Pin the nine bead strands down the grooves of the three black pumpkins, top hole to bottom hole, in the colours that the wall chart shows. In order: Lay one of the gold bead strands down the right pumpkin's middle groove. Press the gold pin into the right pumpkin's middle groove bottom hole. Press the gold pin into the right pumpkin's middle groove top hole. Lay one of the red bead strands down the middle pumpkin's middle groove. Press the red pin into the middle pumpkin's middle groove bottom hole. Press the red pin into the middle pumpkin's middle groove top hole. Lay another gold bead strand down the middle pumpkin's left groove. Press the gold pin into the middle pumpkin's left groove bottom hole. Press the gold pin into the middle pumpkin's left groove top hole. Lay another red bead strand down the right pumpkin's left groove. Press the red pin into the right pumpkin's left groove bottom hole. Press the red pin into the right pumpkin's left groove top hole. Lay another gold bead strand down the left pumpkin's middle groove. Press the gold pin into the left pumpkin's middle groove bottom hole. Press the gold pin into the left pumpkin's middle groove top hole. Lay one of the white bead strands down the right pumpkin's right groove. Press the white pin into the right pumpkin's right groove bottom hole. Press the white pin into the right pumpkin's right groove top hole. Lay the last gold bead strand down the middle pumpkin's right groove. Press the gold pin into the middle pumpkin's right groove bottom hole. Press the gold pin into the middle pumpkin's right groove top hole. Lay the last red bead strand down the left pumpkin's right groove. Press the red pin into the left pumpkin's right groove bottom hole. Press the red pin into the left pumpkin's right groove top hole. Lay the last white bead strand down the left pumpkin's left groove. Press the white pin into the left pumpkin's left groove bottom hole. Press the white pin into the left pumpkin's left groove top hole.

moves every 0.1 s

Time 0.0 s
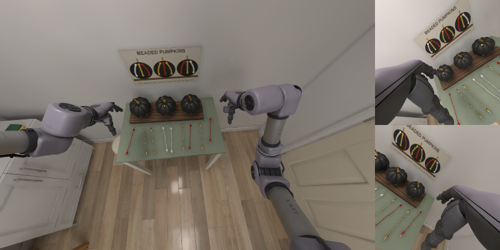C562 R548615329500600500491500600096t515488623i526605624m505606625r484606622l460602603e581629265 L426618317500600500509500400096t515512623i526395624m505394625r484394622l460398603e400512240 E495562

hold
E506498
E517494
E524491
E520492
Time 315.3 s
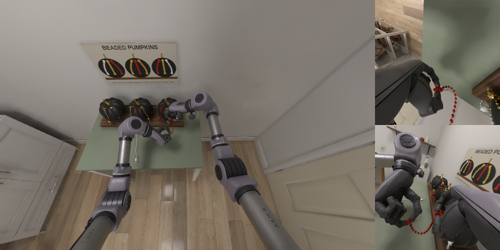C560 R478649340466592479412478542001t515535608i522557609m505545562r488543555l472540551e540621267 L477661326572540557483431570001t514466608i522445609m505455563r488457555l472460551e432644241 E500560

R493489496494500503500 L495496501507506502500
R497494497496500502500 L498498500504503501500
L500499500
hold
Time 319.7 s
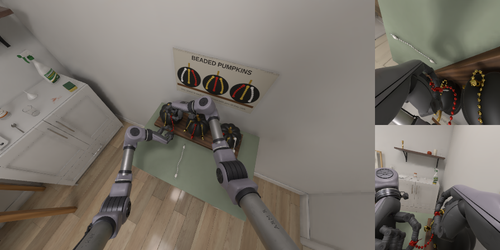C559 R476645349447583482429468563001t515535608i522557609m505545562r488543555l472540551e541621269 L479663337572508569454431556000t514465608i522445609m505455563r488457555l472460551e431644240 E500560

R502503509498511507500 L507510509504492485500t503487494i499512493
R502503510498511507500 L507509510504492485500t504486493i499513492
R502504509499511506500 L507509510504492485500i499514492
R502505508499510506500t501506498 L506508508504492487500t504486493
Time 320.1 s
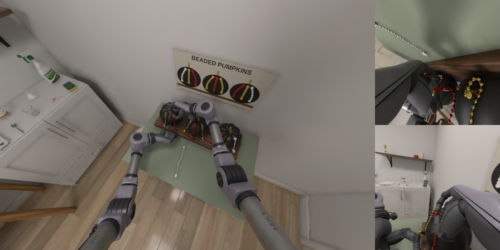C559 R477646354436576490444464574001t515535608i522557609m505545562r488543555l472540551e541625266 L481666342563488577433441546000t514465608i522445609m505455563r488457555l472460551e436646238 E500560

R501504507499508505500 L504506507503494490500
R501504505499505503500 L503504505502496493500
R500502503500503501500
R500500501 L501501501t504487495i499512493
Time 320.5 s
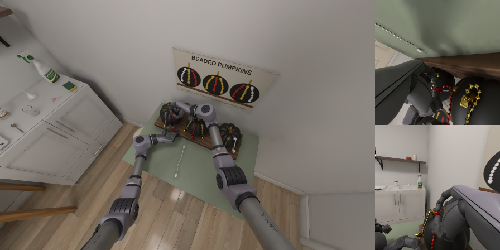C559 R477648356433574494451462579001t515535608i522557609m505545562r488543555l472540551e541626265 L482668344558481579426446541000t513465608i522446610m505455563r488457555l472460551e439646238 E500560

L500501500500499500500t503492497i499508496
L500500500t503493497i500507496
hold
hold
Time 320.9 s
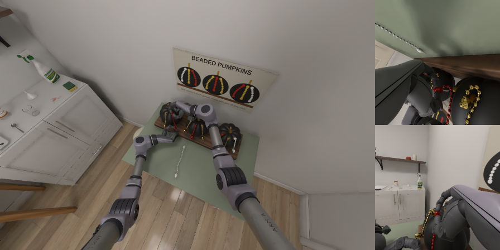C559 R477647356433574494451462579001t515535608i522557609m505545562r488543555l472540551e541627265 L482668344557481580426446540001t514466608i522445610m505455563r488457555l472460551e439646238 E500560

hold
hold
R500500499 L501499499
hold
L500500500
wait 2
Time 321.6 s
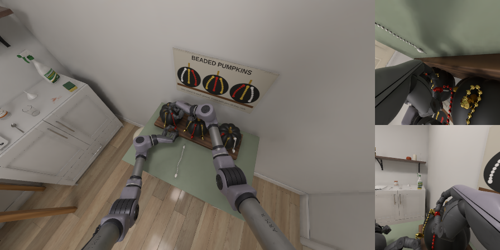C559 R477647356433574494451462579001t515535608i522557609m505545562r488543555l472540551e541627264 L482668344557481580426446540001t514466608i522445610m505455563r488457555l472460551e439646238 E500560

R500501501 L500502503500501500500
R500503502 L500503505
R500503503 L500503506500501500500
R499503503 L501502505
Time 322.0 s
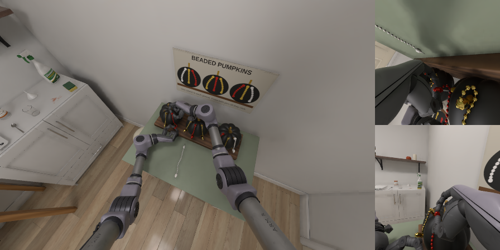C559 R477648356433574494451462579001t515535608i522557609m505545562r488543555l472540551e541626265 L482669346558481579427446541001t514466608i522445610m505455563r488457555l472460551e439645240 E500560

R499502502 L500501503
R500502501 L499501502
R500502501 L499501502
hold
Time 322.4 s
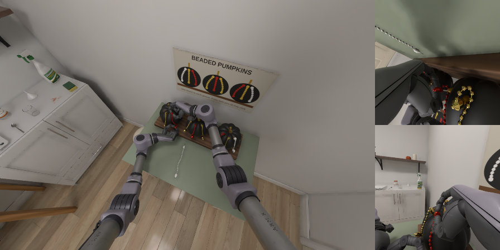C559 R476649357433574494451462579001t515535608i522557609m505545562r488543555l472540551e541625266 L482669347558481579427446541001t514466608i522445610m505455563r488457555l472460551e439644242 E500560

L500500501
hold
hold
R500502500499499500500 L500500502
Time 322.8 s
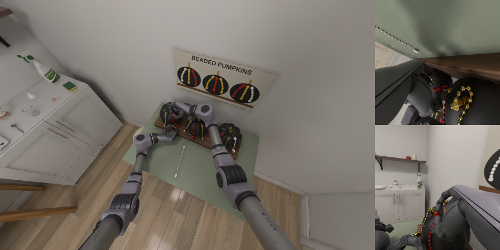C559 R476649357433574494451462579001t515535608i522557609m505545562r488543555l472540551e541625266 L482669347558481579427446541001t514466608i522445610m505455563r488457555l472460551e439644242 E500560

R500503500
R500503501 L499500502
R499503502t502506497i500493497 L499500502t502491496i499509495
R499503502t502508497i499492497 L498500503t503489496i499510495
